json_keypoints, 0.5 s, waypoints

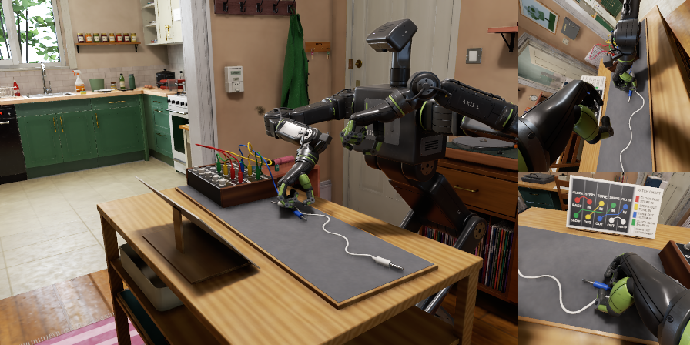R 532 126 35, 9 49 -87, 99 -16 1, 13, tips 17 27 106, 17 67 107, 6 44 75, -10 40 66, -21 39 60. L 448 256 202, 35 -1 -94, -49 85 -20, 13, tips 17 -27 107, 18 -67 107, 6 -43 75, -10 -40 67, -22 -40 59. Base. Camera 1173 1028 450, -48 -84 -27, -86 50 -3
{"right": {"points": [520.9, 67.0, 138.6, 515.5, 128.4, 34.3, 548.0, 123.2, 34.7], "thumb": [17.3, 27.3, 106.2], "index": [17.3, 66.8, 107.5], "middle": [6.3, 43.6, 74.5], "ring": [-9.7, 40.3, 66.0], "little": [-21.0, 39.2, 59.9]}, "left": {"points": [405.2, 257.6, 314.7, 439.6, 269.7, 199.2, 455.5, 242.1, 205.6], "thumb": [17.3, -27.5, 106.5], "index": [17.5, -66.6, 107.5], "middle": [6.1, -43.4, 74.7], "ring": [-9.7, -39.9, 66.6], "little": [-21.7, -39.5, 59.0]}, "base": [0.0, 0.0, 0.000]}

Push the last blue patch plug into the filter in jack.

{"right": {"points": [524.3, 68.2, 116.5, 519.5, 129.4, 12.2, 550.9, 124.4, 12.7], "thumb": [17.3, 29.8, 106.2], "index": [17.1, 64.3, 107.4], "middle": [6.3, 43.5, 74.3], "ring": [-9.8, 40.3, 66.5], "little": [-20.7, 39.2, 60.0]}, "left": {"points": [405.2, 257.8, 314.6, 439.5, 269.9, 199.1, 455.5, 242.1, 205.6], "thumb": [17.3, -27.0, 105.9], "index": [17.7, -66.9, 107.3], "middle": [6.1, -43.4, 74.9], "ring": [-9.7, -39.9, 66.4], "little": [-21.3, -39.7, 58.6]}, "base": [0.0, -0.1, 0.000]}
